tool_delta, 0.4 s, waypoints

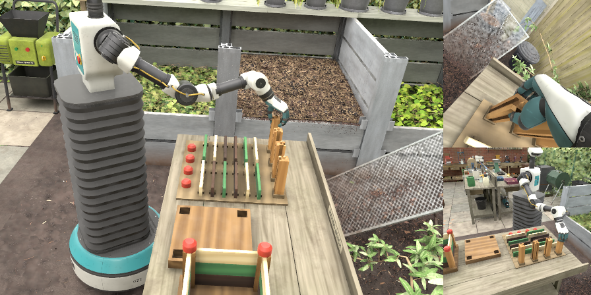R 295 880 1640, 0 100 0, 100 0 -2, 22, tips 15 28 124, 21 65 125, 4 65 125, -12 58 122, -28 60 109. Base. Camera 1045, 3 53 85, 100 -5 0

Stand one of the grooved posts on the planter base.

R486481423500500506485t502519494i500487496m500493498r500500500l500500500 B500500500
